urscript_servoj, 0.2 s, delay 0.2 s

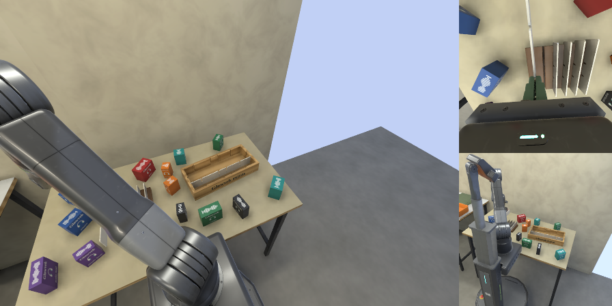R joints -37 48 88 0 44 39, 499 250 112, 1 0 -100, -3 -100 0, 2. Torso joints 524. Base. Camera -94 -34 769, 64 -32 -70, -44 -90 0
servoj([-0.6481, 0.8328, 1.5443, -0.0059, 0.7596, 0.6853])
rq_move(251)
set_torso([0.524])
set_base([0.000, 0.000, 0.0000])

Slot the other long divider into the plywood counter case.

servoj([-0.4935, 0.7025, 1.6318, 0.0047, 0.8070, 0.7075])
rq_move(255)
